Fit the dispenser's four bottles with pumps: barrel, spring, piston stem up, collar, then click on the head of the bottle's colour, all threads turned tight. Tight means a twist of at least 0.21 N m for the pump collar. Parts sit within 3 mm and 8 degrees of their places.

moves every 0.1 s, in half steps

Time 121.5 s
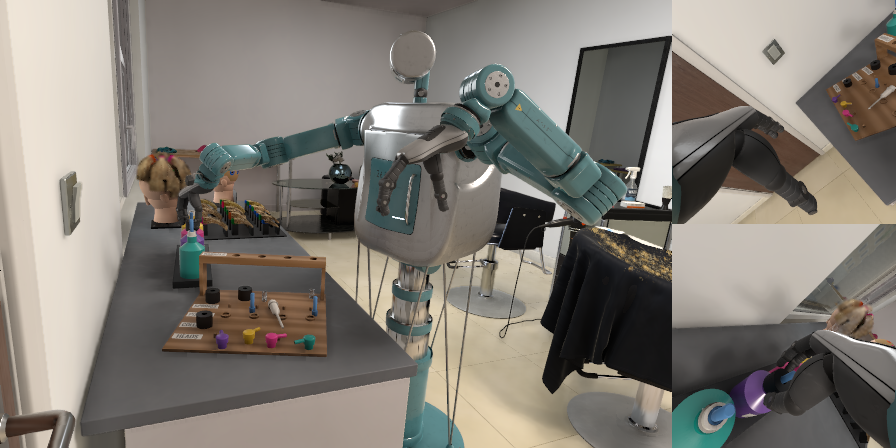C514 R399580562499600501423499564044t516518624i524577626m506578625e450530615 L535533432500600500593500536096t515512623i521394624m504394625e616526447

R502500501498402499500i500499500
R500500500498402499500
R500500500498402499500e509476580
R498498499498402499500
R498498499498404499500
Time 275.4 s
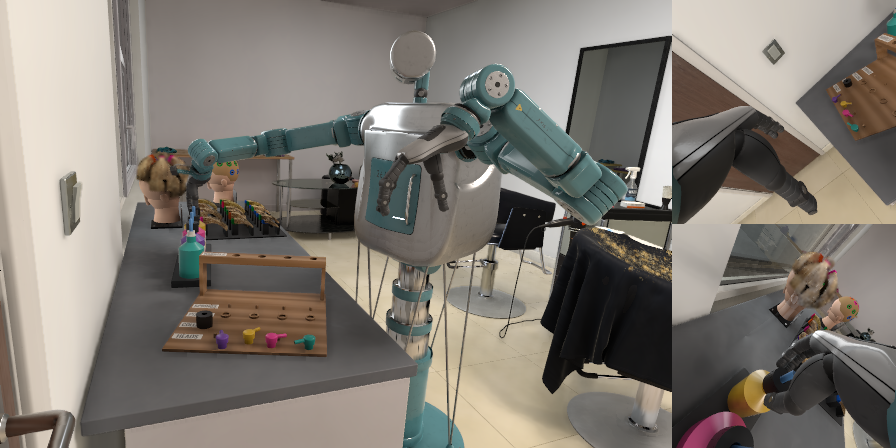C514 R388580604500600501449499586044t515518624i524576625m507577625e450524632 L535534432500600500593500536096t515512623i521394624m504394625e616526447

R501500498498394499500t500499500m500501500
R500500500498392499500
R500500500498392499500m500499500
R500498500498394499500
R501498498498398499500
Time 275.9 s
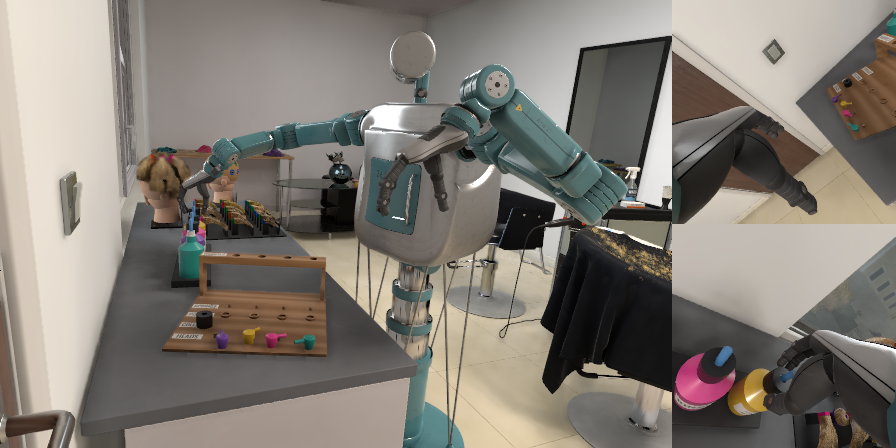C514 R388580605501600501400501505045t515517624i524577625m507577625e460519656 L535534432500600500593500536096t515512623i521394624m504394625e616526447

R500498500498404499500
R497498501497414501500
R496498500497422501500
R496500500498428499500e496496495
R497500501500428500500
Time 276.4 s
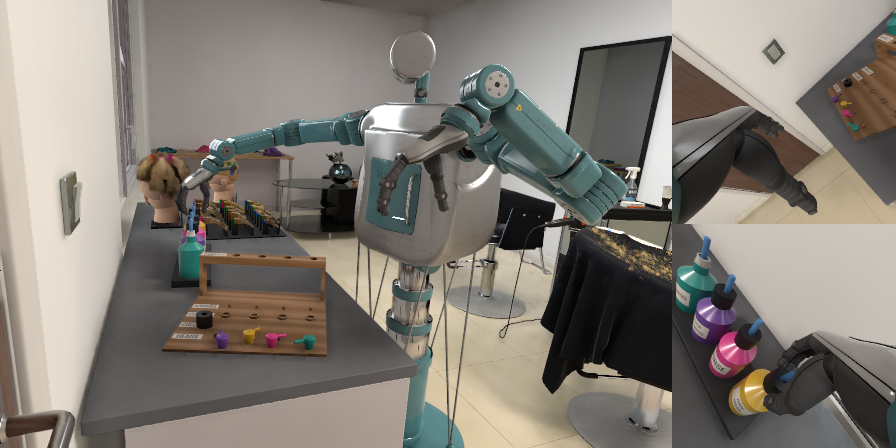C514 R388580605501600501424501435045t515517624i524577625m507576625e463516661 L535534432500600500593500536096t515512623i521394624m504394625e616526447

R497498501499428502500
R500500500500428500500t500501500m500499500
R502500496500440500500t500505500i500496500m500495500
R502500496498458499500
R501500498500476500500t500505500i500496500m500495500
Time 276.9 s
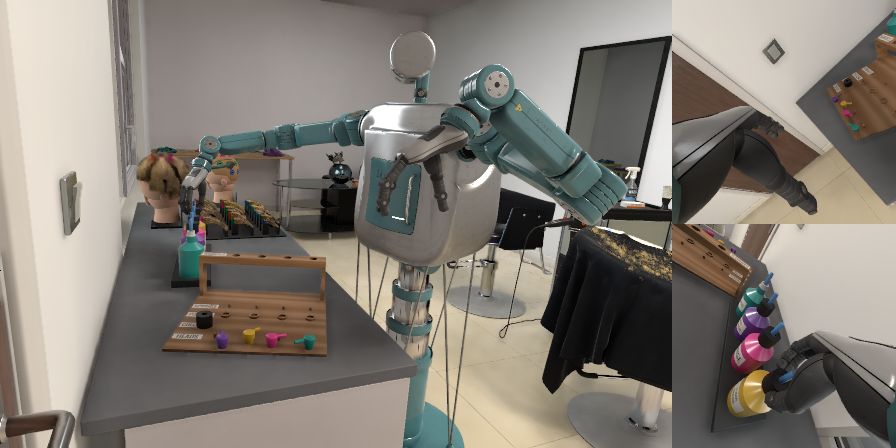C514 R388580604500600500466500406037t515521624i524573625m507572625e459519654 L535534432500600500593500536096t515512623i521394624m504394625e616526447

Rt500504500i500496500m500495500
R500498500500498500500t500499500m500495500
Ri500497500m500495500
Ri500497501m499500500
R499500502500524500500i500497501m500501500
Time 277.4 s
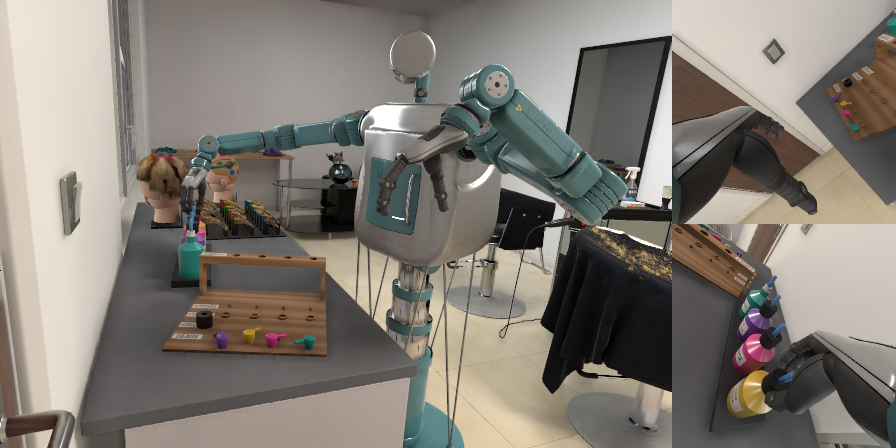C514 R388580604500600500466500406033t515521624i524569626m506568625e458520653 L535534431500600500593500536096t515512623i521394624m504394625e616526447

R499502502502556501500i500496500
R501502503502574501500i500494500
R502500501500576500500t500507499i499496499m500497499
R500500500498574499500t501517496i499492497m499492497
R499502502500574500500t502525493i498488496m499487496
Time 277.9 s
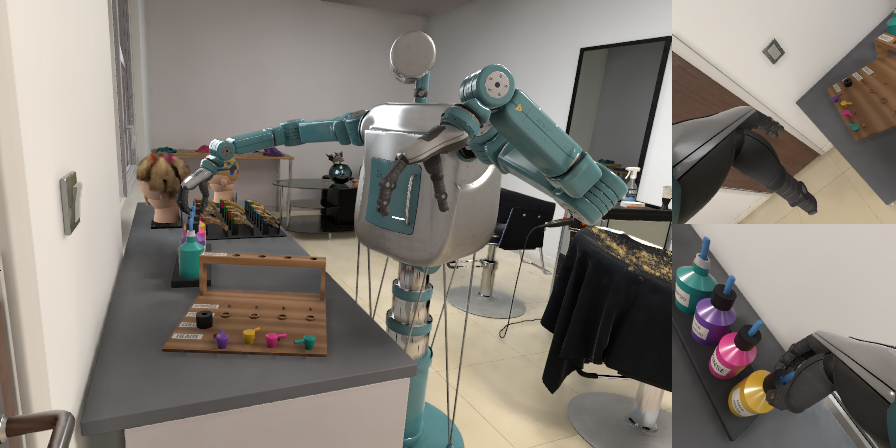C514 R388580604501600501416501446027t515524624i524565625m506568625e463516661 L535534431500600500593500536096t515512623i521394624m504394625e616526447

R499500502499574502500t502524493i498488496m499488496
R499500502499578502500t502524493i498487496m500487495
R499500502500586500500e482506474
R499500502500596500500
R499500502499600502500
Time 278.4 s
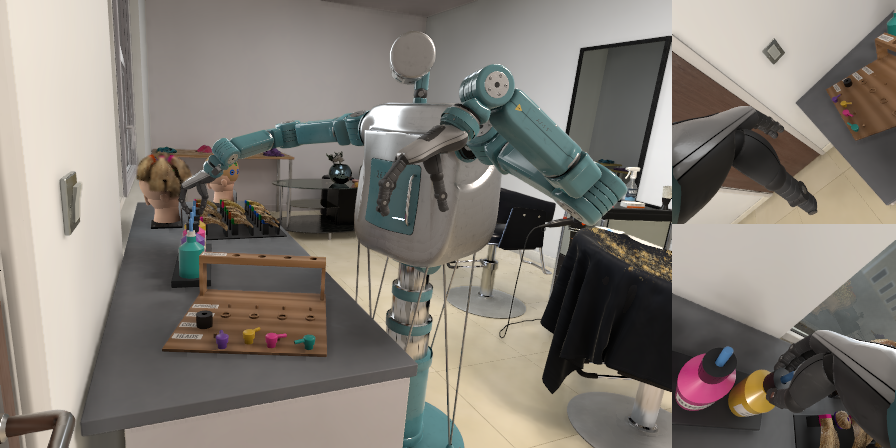C514 R388580604500600500402500522026t515525624i524565625m507567625e459517656 L535534432500600500593500536096t515512623i521394624m504394625e616526447

R500500500499600502500
R500500500500600500500
R500500500501600498500e465518409
R501500498503600499500
R503500499502600501500
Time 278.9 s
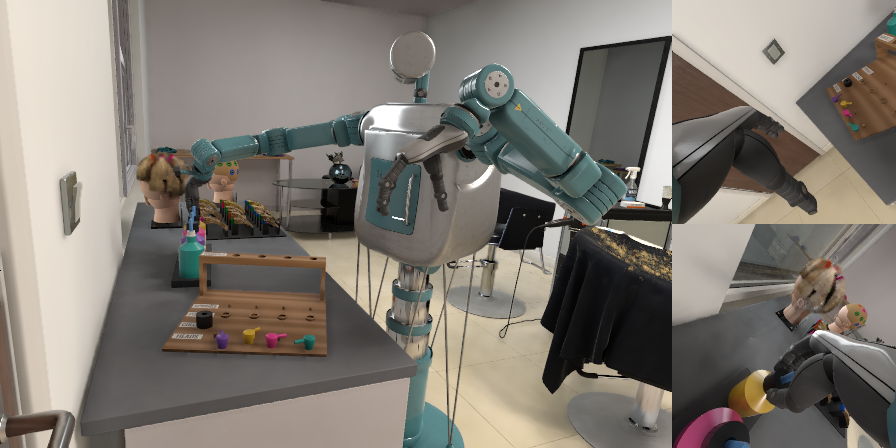C514 R388580605500600500459500591026t515525624i524565625m507568625e451523635 L534534432500600500593500536096t515512623i521394624m504394625e616526447

R503500499500594500500
R501500498500586500500
R502500496500568500500t501515496i499492498m499492497
Rt500502500i500499500m500498500
R502500496500504500500t500499500i500501500m500501500
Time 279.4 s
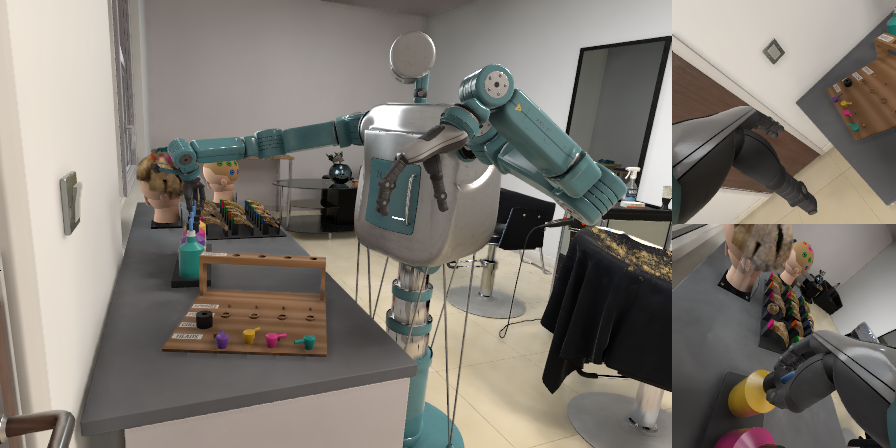C514 R388580605500600501514499599028t515524624i525566626m507569626e448524613 L534534432500600500593500536096t515512623i521394624m504394625e616526447

R502500496500492500500t500498500i500501500m500501500
R499500497498474499500t500498500i499501500m500501500
R498500499498442499500t500497500i499502500m500502500e503496574
R500500500500416500500t500494500i499508499m500506499
R502502501500402500500i500508499m500507499
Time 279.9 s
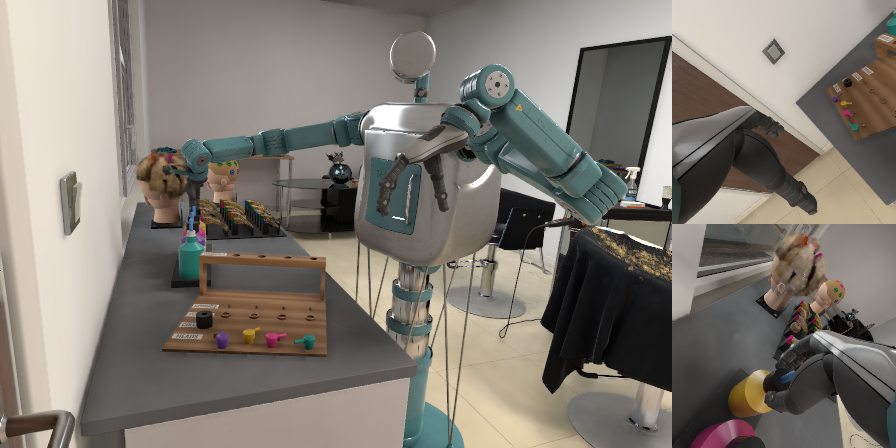C514 R388580604500600501467499594039t515519624i524573625m507574625e449524627 L535534432500600500593500536096t515512623i521394624m504394625e616526447

R500500500498396499500i500506500m500504500
R501500498498394499500i500502500
R501500498498392499500
R500500500498392499500e536470585
R500498500498394499500
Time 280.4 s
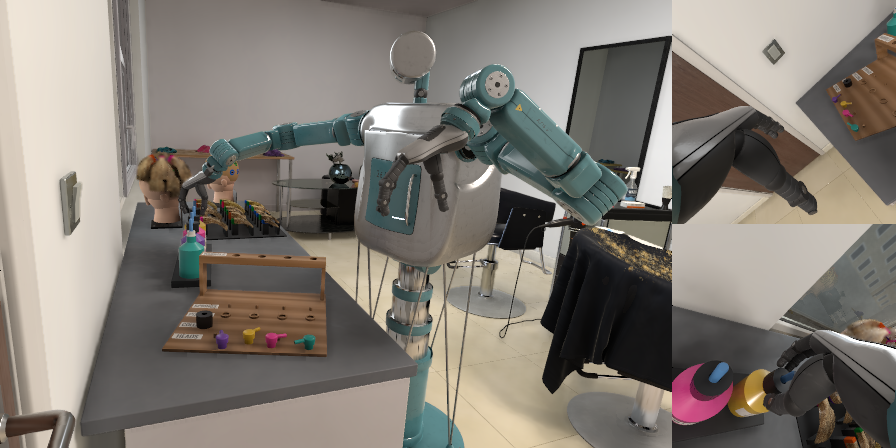C514 R388581604500600501406500533045t515517624i524576625m507577625e457519652 L535534432500600500593500536096t515512623i521394624m504394625e616526447

R500498500498398499500
R500498500498402499500
R497498501498412499500
R496498500497424501500
R496500500499430502500
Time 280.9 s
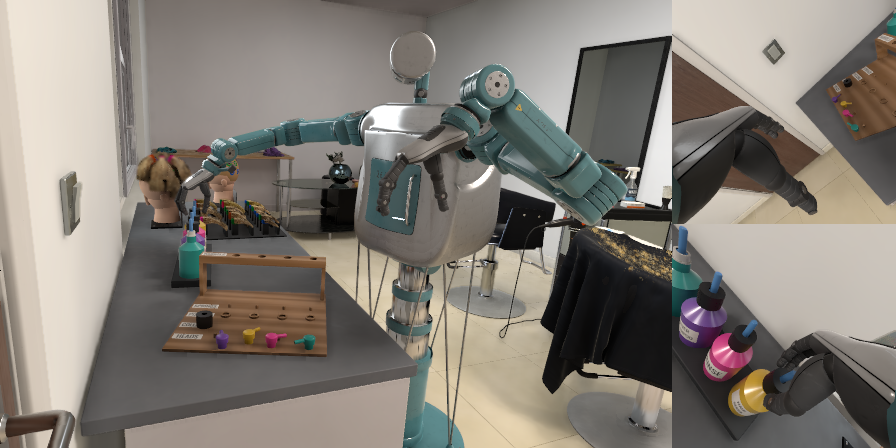C514 R388581604501600501413501451045t515517624i524576625m507577625e463515661 L535533432500600500593500536096t515512623i521394624m504394625e616526447

R497500501500430500500
R498500499500430500500
R500500500500428500500t500501500m500499500
R501498498498438499500t500505500i500496500m500495500
R501498498497454501500m500495500
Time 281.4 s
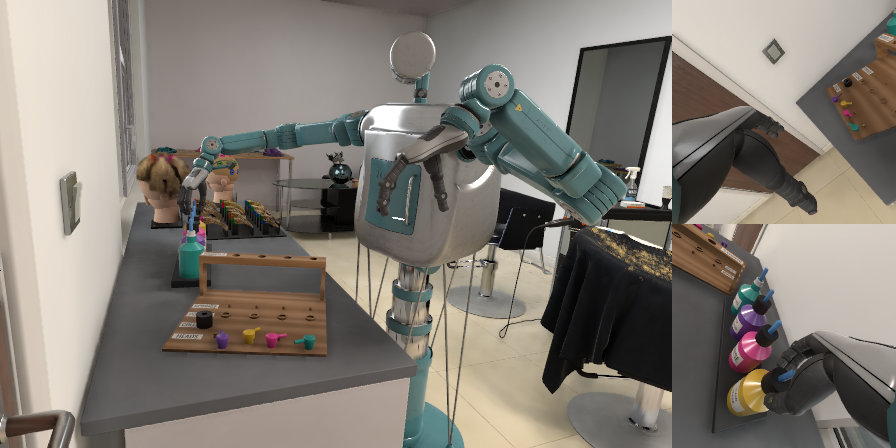C514 R388580604500600500462500408040t515520624i524574625m507574625e459519655 L535534432500600500593500536096t515512623i521394624m504394625e616526447

R501500498499474502500t500504500i500496500m500495500
Rt500504500i500496500m500495500
Rt500499500i500496500m500495500
Ri500496500m500495500
Ri500496500m500495500
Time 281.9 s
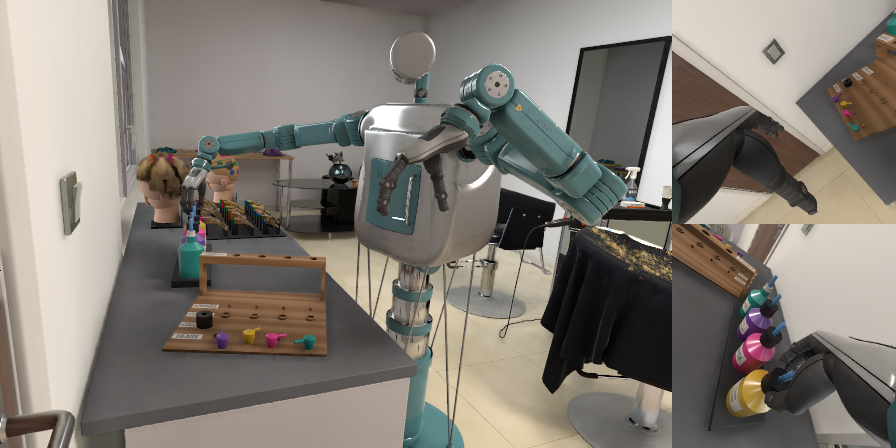C514 R388580604500600500469500405032t515520624i524568625m507567626e458520653 L535534432500600500593500536096t515512623i521394624m504394625e616526447

Ri500496500m500499500
R500500500500506500500i500496500
R499502502501536498500i500496500
R500502504503566499500t500507499i499499499m500495498e521472541
R501500503502576501500t501517497i499494498m499491497
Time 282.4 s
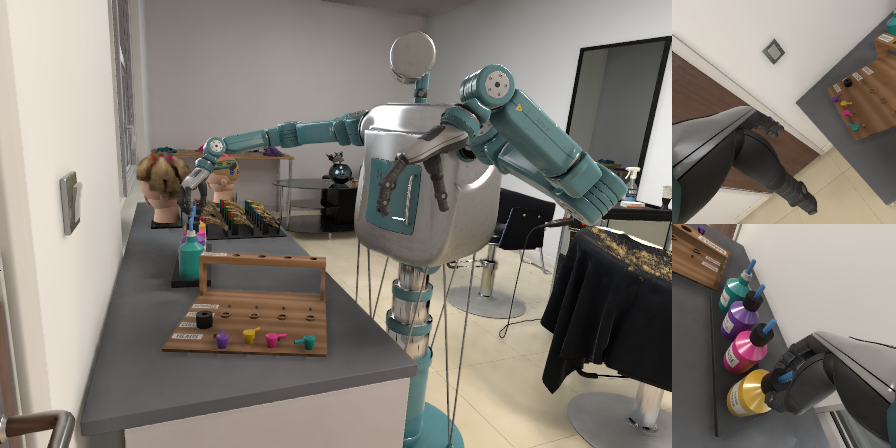C514 R388581604500600501440501420030t515522624i524566625m507566625e460517657 L535534431500600500593500536096t515512623i521394624m504394625e616526447

R502502501499572502500t502525494i498489497m499486495
R502502501497570501500t502524493i498488496m499486494
R500500500498572499500t502525493i498487496m500485494
R501500498500576500500
R501500498500580500500
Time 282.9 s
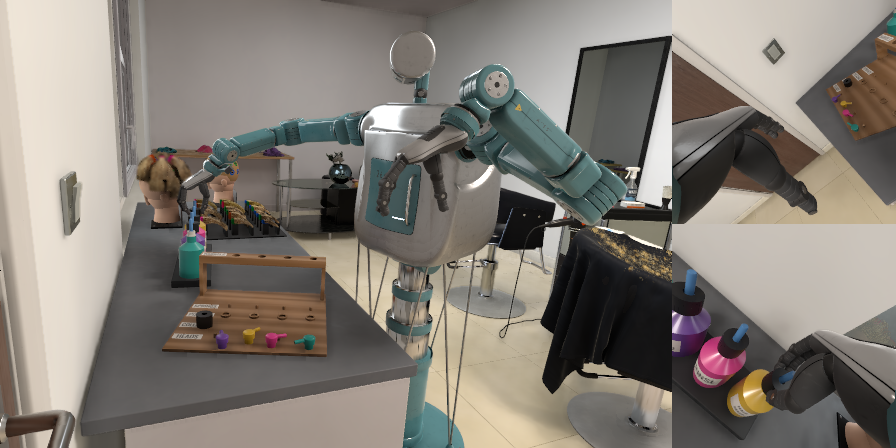C514 R388581605500600500403500475027t514523624i524564625m507566625e463515661 L535534432500600500593500536096t515512623i521394624m504394625e616526447

R501500498500588500500
R501500498500596500500
R501500498502600501500
R501500498502602501500
R499500497500602500500
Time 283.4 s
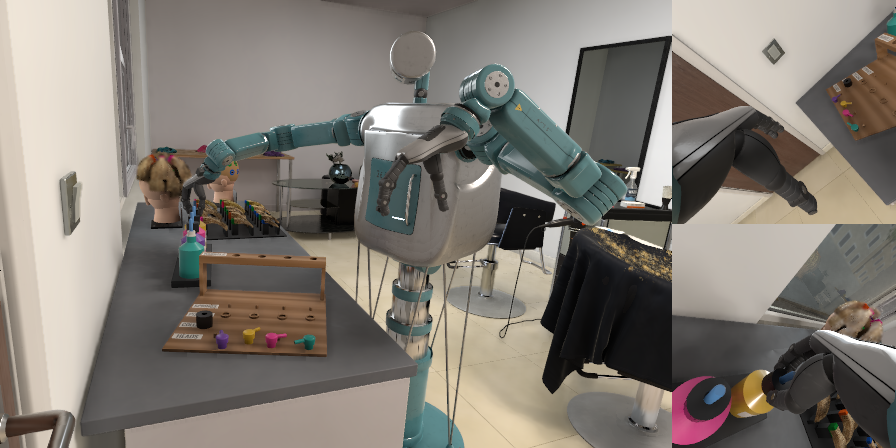C514 R388581605500600500414500552027t514523624i524564625m507565625e455520648 L535533432500600500593500536096t515512623i521394624m504394625e616526447

R500500496500602500500t505525492m498485494
R500500496500602500500e472516401
R500500496500600500500
R502500496500592500500
R502500496501584498500t504524494i498489497m500486495
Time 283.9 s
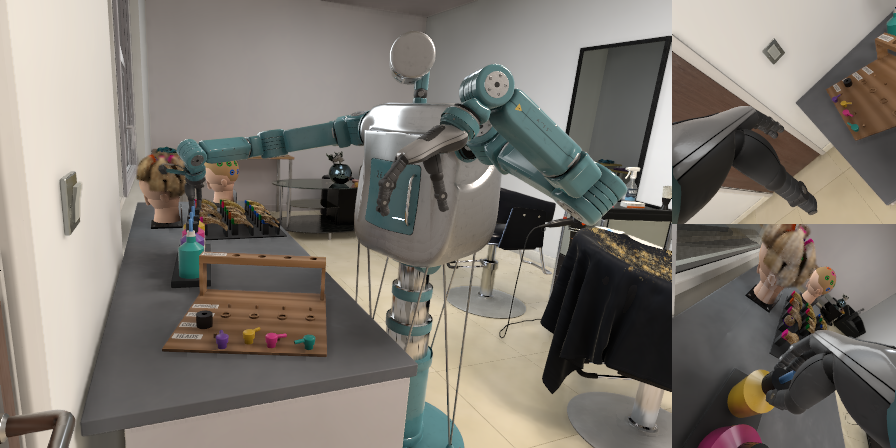C514 R388581605499600500495500600027t515523624i524564625m505565625e449525624 L535534432500600500593500536096t515512623i521394624m504394625e616526447

R502500496501558498500t502512498i499494499m500493498
Rt499500500i500499500m500500499
R502500496500500500500t499499500i500500499m500501500
R504500497498490499500t500498499i500501499m500501499
R501500498498466499500t500498500i500502500m500501500
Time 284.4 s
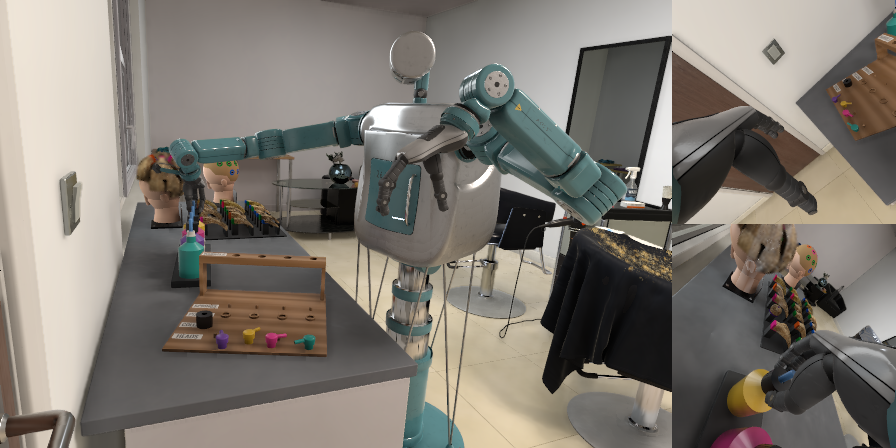C514 R388581605500600500507500600032t515521624i524568625m505567626e448524615 L535533432500600500593500536096t515512623i521394624m504394625e616526447

R501500498500434500500t500497500i500502500m500503500e505498580
R500500500500412500500t500494500i499508500m500510499
R500502500501400498500t500497500i499510500m501511499
R500502500501394498500i499507500m501506500
R503500499498392499500i500502500m501501500
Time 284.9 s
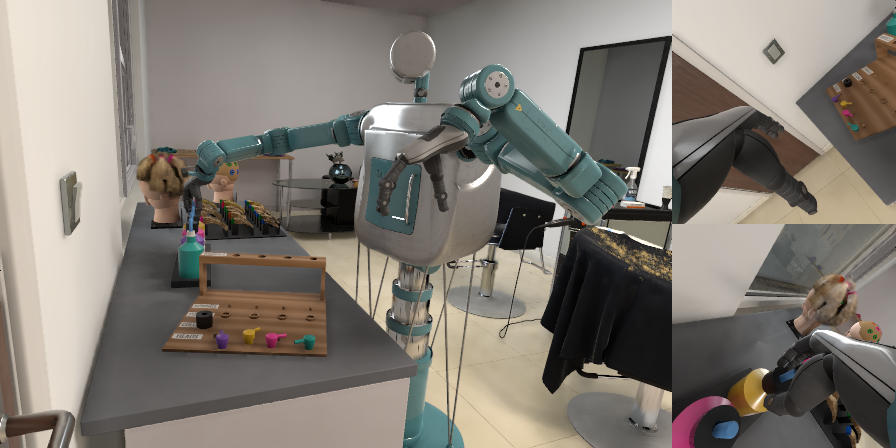C514 R388581604500600501436499577046t515517624i523577625m506578625e452523639 L535534432500600500593500536096t515512623i521394624m504394625e616526447

R503498499498392499500i500499500m500498500e534470593
R501498498498392499500
R500500500498394499500
R500500500498402499500
R500500500498410499500
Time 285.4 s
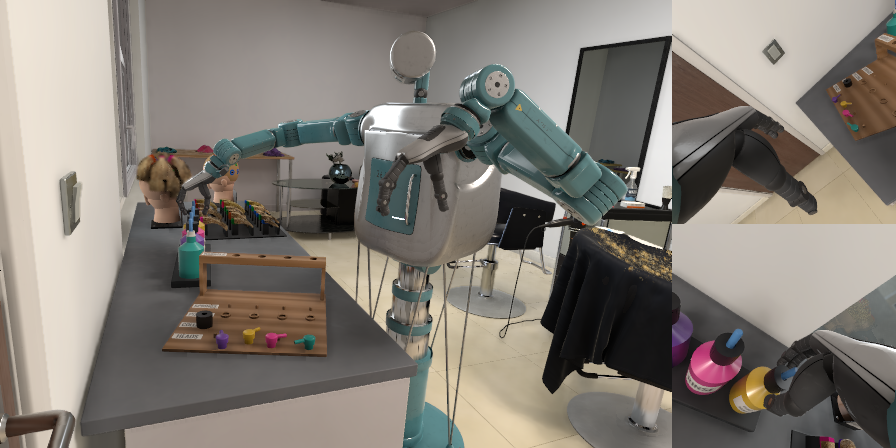C514 R389581604501600501402501482045t515517624i524576625m506576625e461516659 L535533432500600500593500536096t515512623i521394624m504394625e616526447

R497498501498418499500
R496498500498426499500
R497500501499430502500
R497500501499430502500
R497498501500428500500
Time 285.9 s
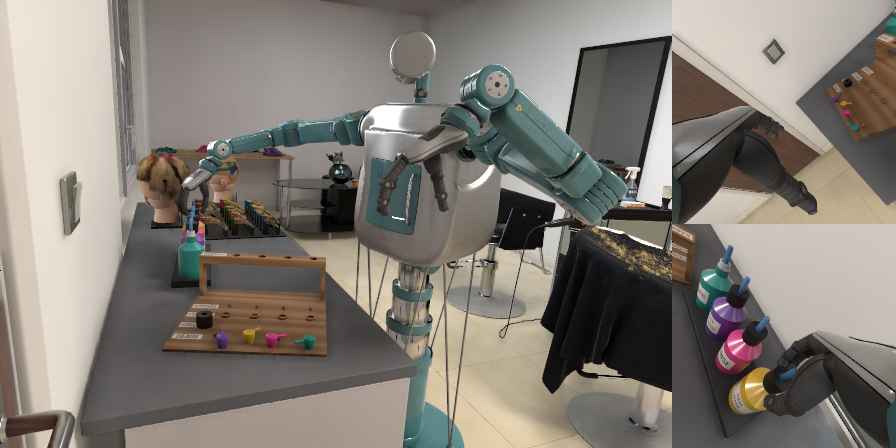C514 R388581605500600501435501424045t515517624i524576625m506576625e462516660 L535533432500600500593500536096t515512623i521394624m504394625e616526447

R499500497500428500500t501501500i500499500m500499500
R502500496498440499500t501505500i500495500m500495500
R501500498500458500500
R500498500500478500500t500504500i500495500m500495500
R500500500500492500500t500503500i500495500m500495500
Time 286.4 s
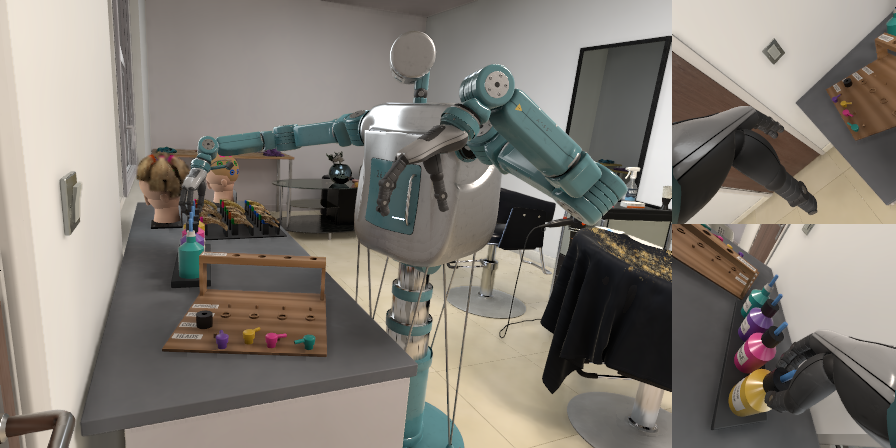C514 R388581604500600500469500405034t515521624i523571625m506571625e458520652 L535534432500600500593500536096t515512623i521394624m504394625e616526447

Rt500503500i500495500m500496500
Rt500503500i500495500m500495500
R502500501t500499500i501500500m501500500
Rt500507499i500497499m500497499
R501500503500512500500t501518496i499492498m500492497
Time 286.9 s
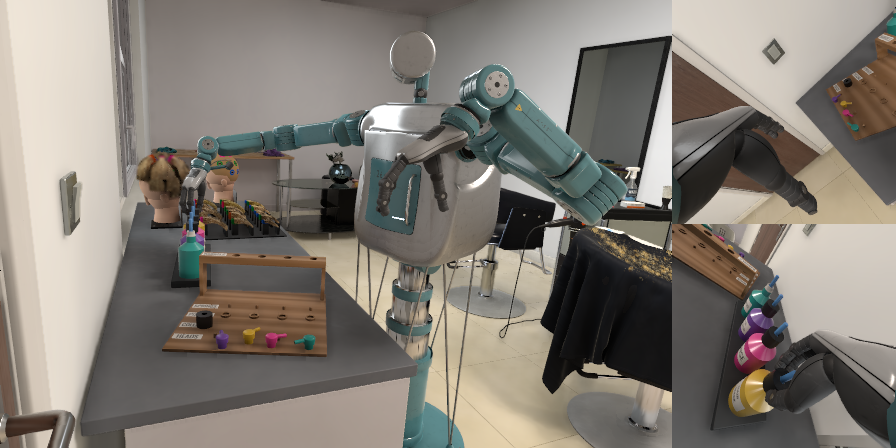C514 R388581604500600500469500405029t515524624i524568625m506568625e458520652 L535534432500600500593500536096t515512623i521394624m504394625e616526447

R499502502500544500500t502525492i498487496m499487495e516478534
R499502502502570501500t502523493
R501500503500576500500t502521494i498488497
R501500503500572500500t502523493i498487496m500486495
R501502503500570500500
